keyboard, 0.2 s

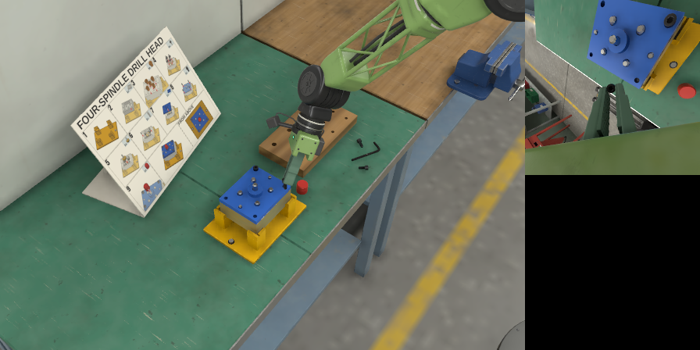R 58 1054 891, -33 84 -44, -3 46 89, 12. Base. Camera 1202, 0 75 66, 100 0 0

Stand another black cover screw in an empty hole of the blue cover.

> a23 s21 i8 q14 j6 x12
